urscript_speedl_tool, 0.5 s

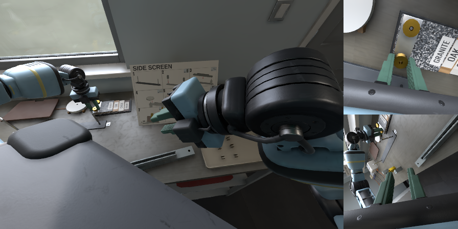R -21 225 172, -66 67 35, 59 74 -32, 26. L -424 504 490, 0 100 1, 98 0 22, 24. Base. Head 29 49. Camera 553, 0 75 66, 100 0 0

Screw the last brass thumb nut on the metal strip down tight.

speedl(in_tool([0.000, 0.000, 0.000, 0.00, 0.00, 0.00]), a=5) # right
rq_move(194) # right
speedl(in_tool([0.000, 0.000, 0.000, -0.01, -0.01, 2.04]), a=5) # left
rq_move(225) # left
set_base([0.000, 0.000, 0.000])
set_head([0.00, 0.00])
